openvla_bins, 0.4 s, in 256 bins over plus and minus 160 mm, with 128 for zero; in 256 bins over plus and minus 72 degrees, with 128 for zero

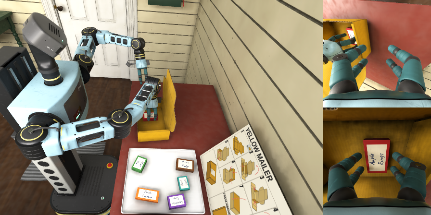R -62 36 1072, -7 71 70, -14 -70 70, 65, tips 18 -40 131, 19 40 131, -19 40 131, -19 -40 131. L -110 -167 1129, 12 92 37, -11 -36 93, 46, tips 18 31 131, 19 -31 131, -19 -31 131, -19 31 131. Base. Camera 1594, 8 -72 -69

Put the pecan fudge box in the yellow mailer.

127 119 65 128 128 128 158 128 127 128 128 130 128 128 130 128 128 126 128 128 128 128 128 128 128 105 128 128 128 128 128 128 128 128 128 128 128 128 128 128 128
